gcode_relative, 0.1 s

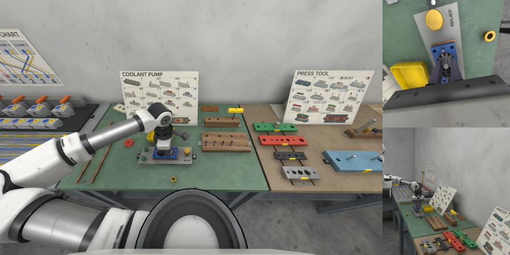R 557 104 65, 0 0 -100, -100 0 0, 19. Base. Head 0 49. Camera 248 0 576, 66 0 -75, 0 -100 0

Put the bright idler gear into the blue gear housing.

G91 G1 X0.0 Y0.0 Z0.0 A0.0 B0.0 C0.0 S25.3
